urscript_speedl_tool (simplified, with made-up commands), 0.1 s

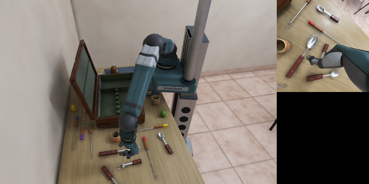R -78 767 471, -63 78 -6, 78 62 -5, 0, tips 65 36 114, 20 43 118, 5 40 64. Base. Camera 842, 0 63 78, 100 0 0

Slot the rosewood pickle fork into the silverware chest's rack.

speedl(in_tool([-0.027, 0.014, 0.003, 0.00, -0.03, -0.03]), a=5)
rq_move(255)
set_thumb([0.000, 0.000, 0.000])
set_index([0.000, 0.000, 0.000])
set_middle([0.000, 0.000, 0.000])
set_base([0.000, 0.000, 0.00])
